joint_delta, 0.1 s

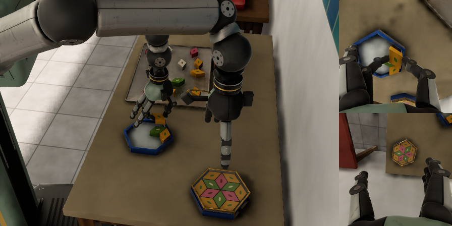R joints 128 29 -141 72 -73 40 34, 630 -342 1092, 0 0 -100, 0 100 0, 126, tips 0 -75 145, 23 74 147, 0 74 147, -23 74 147. L joints 95 9 -111 95 -69 4 14, 484 4 865, -1 0 -100, 94 33 -1, 27, tips 0 24 145, 23 -85 142, 0 -21 147, -23 -88 141. Torso joints 739. Base. Camera 489 -1002 1741, 2 76 -65, 100 -3 0

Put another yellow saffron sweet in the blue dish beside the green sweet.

L497500498500502497499485t500494498i500500500m500510497r500496497 B500500500
